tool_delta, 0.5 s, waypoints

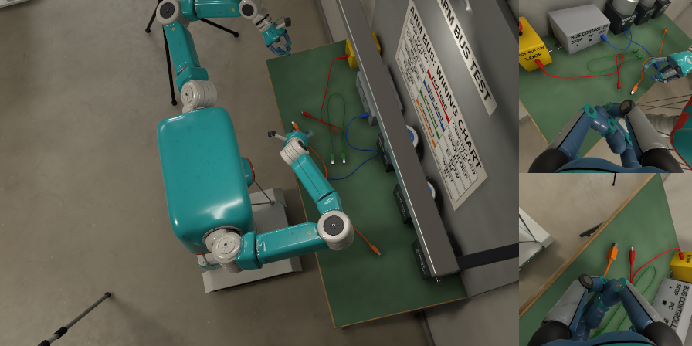R -58 1521 705, 0 78 63, 95 -20 24, 19, tips 0 8 112, -17 0 74, 0 41 123, 13 0 96. L -68 1392 957, 54 68 -50, 18 -67 -72, 22, tips 0 -6 112, -17 0 76, 0 -41 123, 12 0 97. Base. Camera 1577, -12 93 35, 99 12 0

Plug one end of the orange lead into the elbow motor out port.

R501497506501500499485t500514482i500500505r502500501 L500500500500500500485t500488486i500500504m500499500r502500500 B500500500
